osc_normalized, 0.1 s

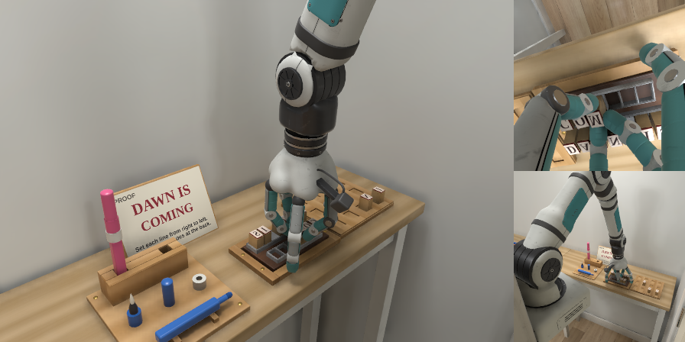R 557 44 43, 7 -4 -100, 85 53 3, 12, tips 0 -15 145, 68 -22 152, 6 9 143, -10 12 146, -73 -24 151. Base. Camera 118 361 420, 78 -43 -45, -47 -88 1

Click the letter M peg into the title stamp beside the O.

[-0.001, 0.000, -0.006, 0.000, 0.000, 0.000, 1.00, 0.000, 0.000, 0.000, 0.052, -0.018, -0.015, 0.021, 0.007, 0.019, 0.000, 0.000, 0.000, -0.055, -0.018, -0.018, 0.000, 0.000, 0.000]
